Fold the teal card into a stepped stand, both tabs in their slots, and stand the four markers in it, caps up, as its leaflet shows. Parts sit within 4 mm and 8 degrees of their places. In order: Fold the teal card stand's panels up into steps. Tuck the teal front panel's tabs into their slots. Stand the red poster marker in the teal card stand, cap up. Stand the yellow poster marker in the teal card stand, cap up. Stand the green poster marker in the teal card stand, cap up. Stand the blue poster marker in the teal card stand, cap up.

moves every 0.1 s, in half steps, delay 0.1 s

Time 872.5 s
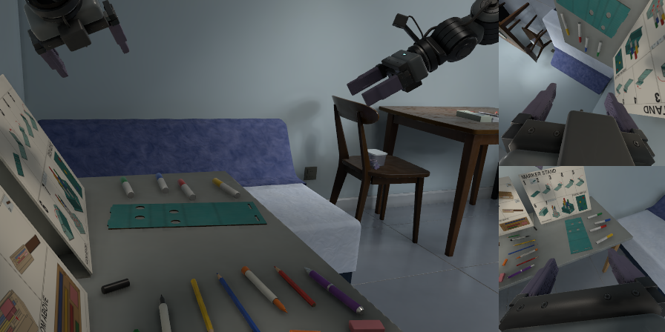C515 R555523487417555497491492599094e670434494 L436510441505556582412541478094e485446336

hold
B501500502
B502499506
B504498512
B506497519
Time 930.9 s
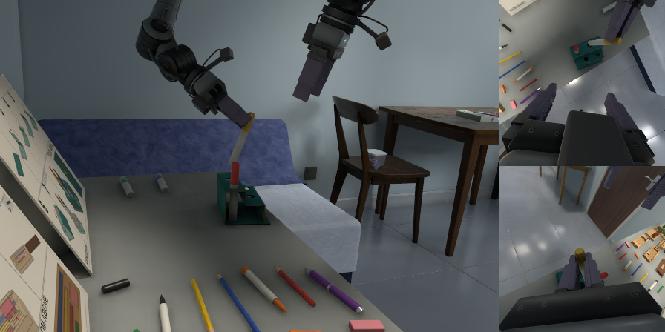C515 R501542490576548457476459412015e456454570 L527524468470595510533500594094e612449425

R514482448538560454500
R510510458530550462500
R508538470522536472500
R504548484512518484500
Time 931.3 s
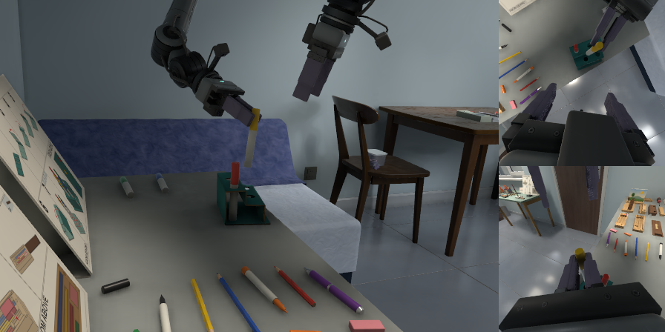C515 R504542480569538438435494424015e465458570 L527524468470595510533500594094e612449425

R500544494504506496500e504526478
R498528500
hold
R502502500
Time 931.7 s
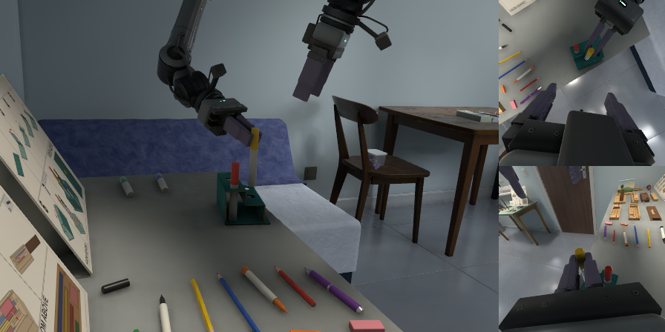C515 R504549478567537436431500428015e466462567 L527524468470595510533500594094e612449425

hold
hold
hold
R500502500500500500507
R500506500
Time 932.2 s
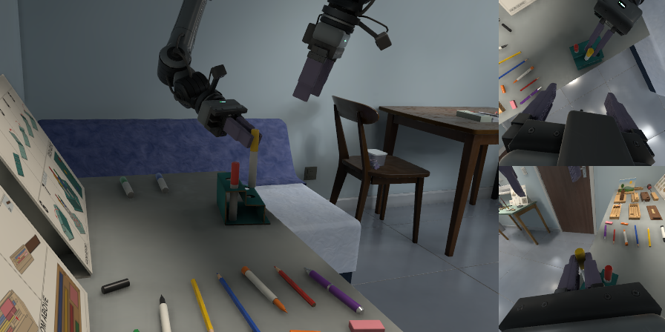C515 R504550478567537436431500428015e466462567 L527524468470595510533500594094e612449425

R500510500
R498512502
R498512502
R498512500
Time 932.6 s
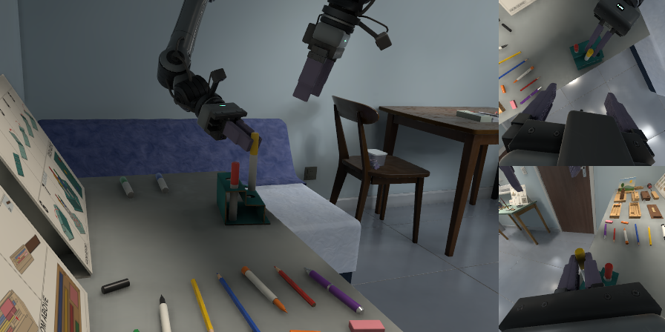C515 R504552478567537436431500428015e466464565 L527524468470595510533500594094e612449425

R500512500
R500510500
R500510500
R500512500
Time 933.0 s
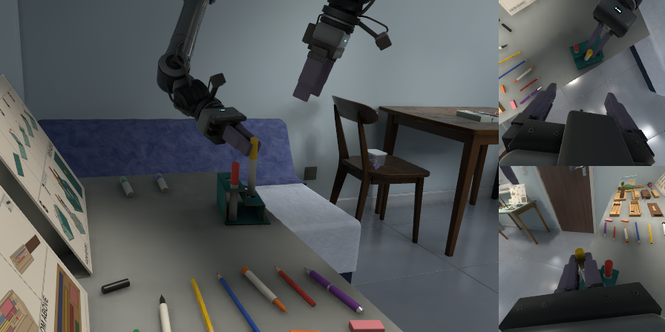C515 R504555478567537436431500428015e466465564 L527524468470595510533500594094e612449425

R500512500
R500510500
R500508500
R500506500
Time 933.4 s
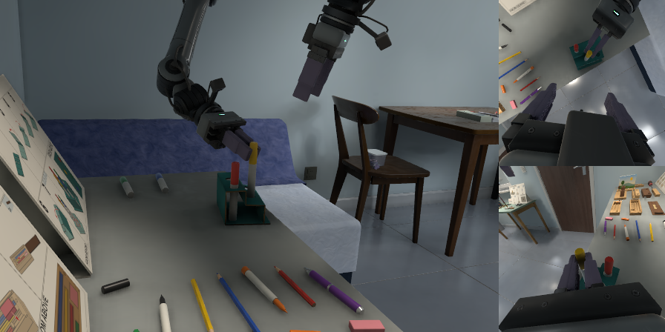C515 R504557478567537436431500428015e466466562 L527524468470595510533500594094e612449425

hold
hold
R500502500
R500518500
R500534500
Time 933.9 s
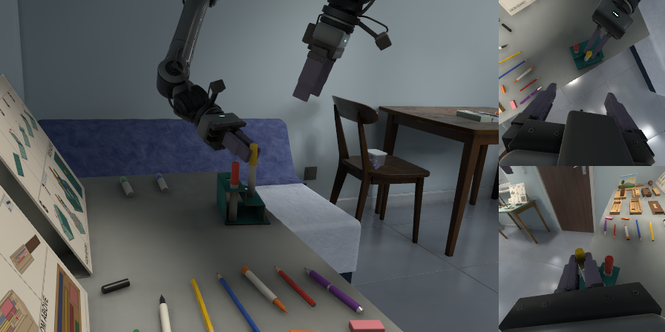C515 R504558479567537436431500428015e466468561 L527524468470595510533500594094e612449425

R500536500
R502528500500500500517
R500518500
R500506500
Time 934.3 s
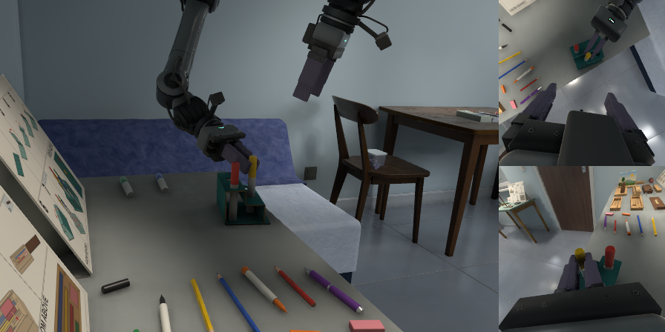C515 R504565478567537436431500428015e467471557 L527524468470595510533500594094e612449425

hold
hold
hold
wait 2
R498498504
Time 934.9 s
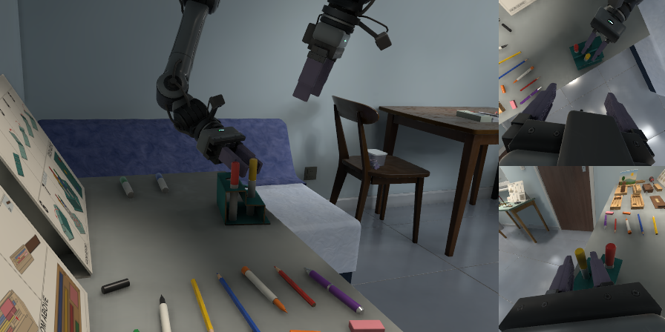C515 R504565478567537436431500428032e467471557 L527524468470595510533500594094e612449425

R482490516
R462482534498496502504
R438480553490482516500
R421484561480466530500
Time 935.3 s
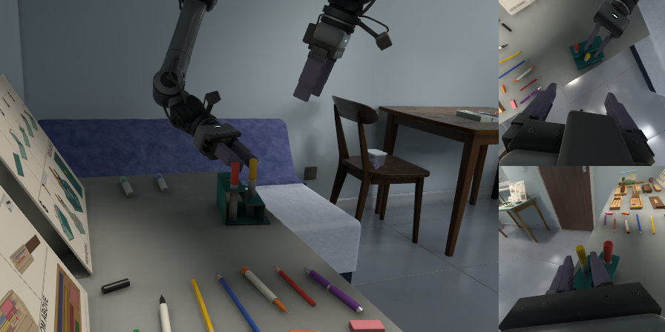C515 R499562484568538437433497426032e461467560 L527524468470595510533500594094e612449425

R422494555472450540500
R428506545466442548500
R432512541464438552500
R432512543464436552500
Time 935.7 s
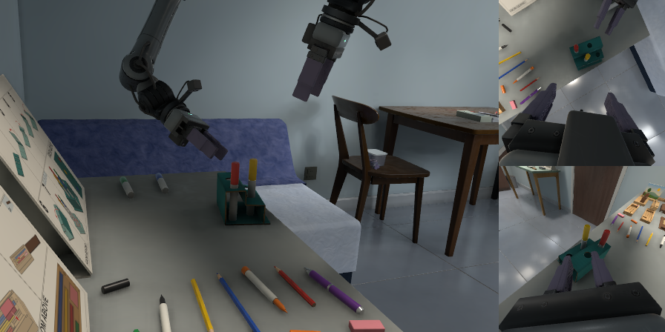C515 R482562496574550455472462412036e447461559 L527524467470595510533500594094e612449425

R430512541466438552500
R430512539466438552500
R428512541464438552500
R426512539464438552500e474458516
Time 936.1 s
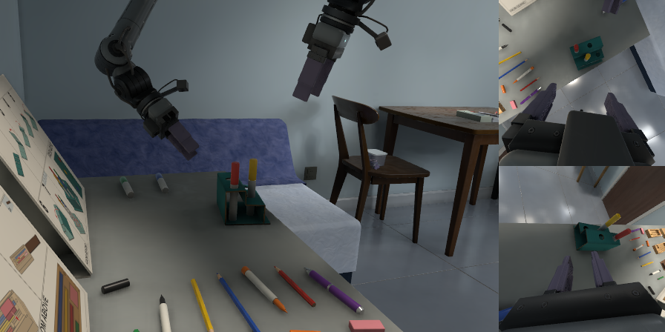C515 R466564505567569473532440427036e440454560 L527524468470595510533500594094e612449425

R424512537464438552500
R424510533464438552500
R424510533464438552500
R424510533464440552500
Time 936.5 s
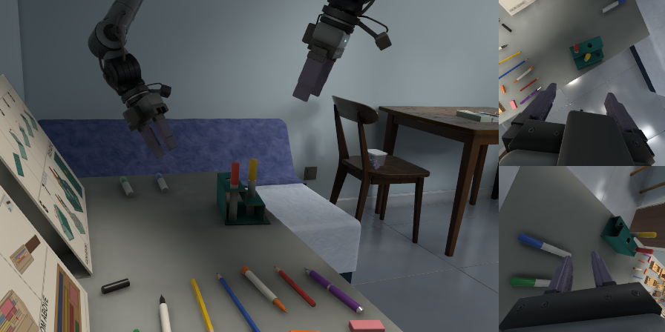C515 R450567513547586479581449470036e437444565 L527524468470595510533500594094e612449425

R424510531464440554500
R428516529466440552500
R438540521470446546500
R450562510474456538500
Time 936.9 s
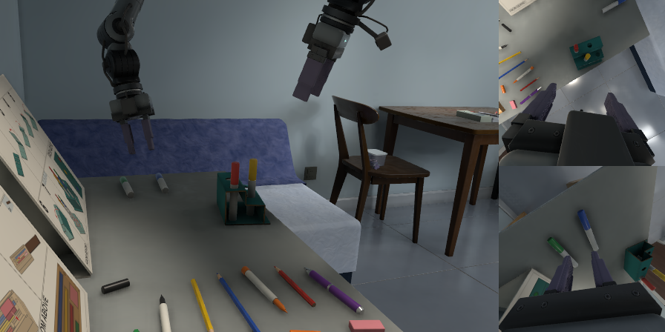C515 R433570520522593471596484521036e438440569 L527524468470595510534500594094e612449425

R476562500484476522500
R494548494494492508500
R500526496
hold
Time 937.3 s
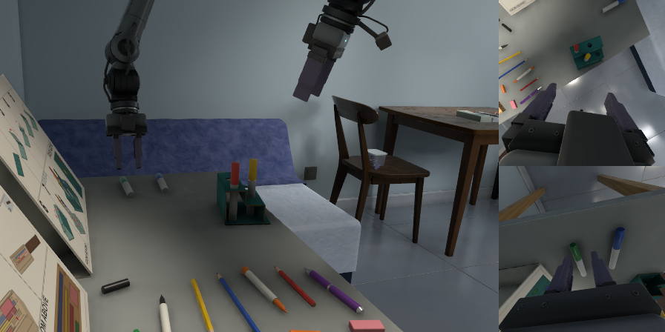C515 R428582520515593465593500538036e440448565 L527524467470595510533500594094e612449425

hold
R500500500
hold
hold
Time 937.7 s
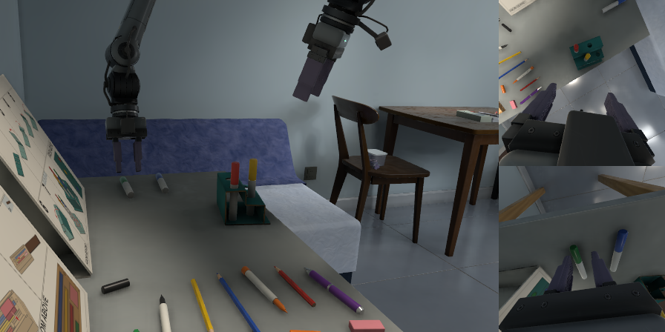C515 R428583520514593465593500537036e440448565 L527524468470595510533500594094e612449425

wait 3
R494512484500496500500
R492522472500494500500
R494526474
R498526492500498500464
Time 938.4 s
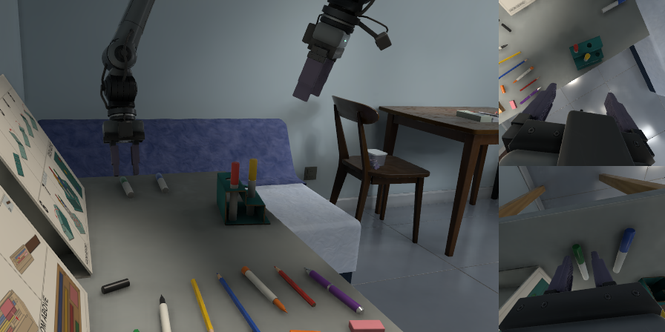C515 R427586516515593465592500540036e439452561 L527524467470595510533500594094e612449425

R500516500
R500506498
hold
hold
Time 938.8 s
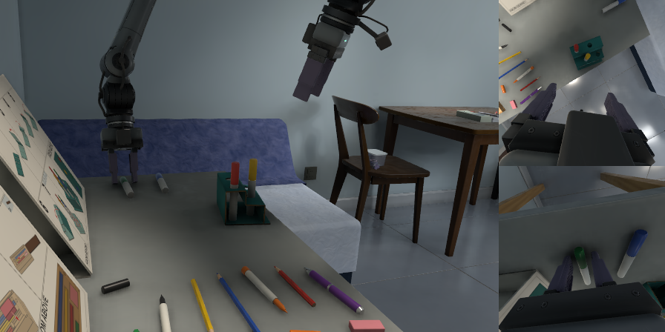C515 R427589516515593465592500540028e439454559 L527524468470595510533500594094e612449425

hold
hold
hold
R500494500
R500474500
